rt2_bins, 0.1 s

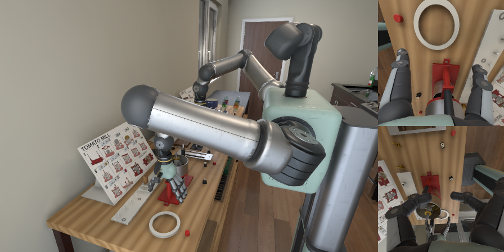R 431 -251 255, 0 0 -100, -100 -1 0, 34, tips 0 -27 129, 23 103 129, 0 25 131, -23 102 129. L 473 69 108, -1 0 -100, 100 1 -1, 126, tips 0 76 145, 23 -74 148, 0 -74 147, -23 -74 146. Base. Camera 154 705 676, 31 -88 -36, -94 -33 1

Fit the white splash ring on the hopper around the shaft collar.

0 128 128 128 128 128 128 186 128 128 128 128 128 128 128 128 128 128 128 128 125 140 117 128 128 128 0 128 128 128 128 128 128 128 128 128 128 128 128 128 128 128
